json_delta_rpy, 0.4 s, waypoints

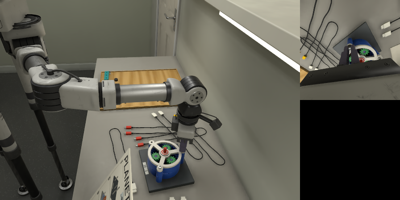R 765 -327 93, 0 -1 -100, -31 -95 1, 8. Base. Camera 587 -802 641, 11 80 -59, 99 -12 2

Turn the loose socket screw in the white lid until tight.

{"arm": {"position": {"x": 0.3, "y": -0.7, "z": 0.0}, "rotation": {"roll": 0.2, "pitch": -0.9, "yaw": -51.1}, "grip": 0.00}, "base": {"forward": -0.1, "left": 0.0, "turn_left": 0.0}}
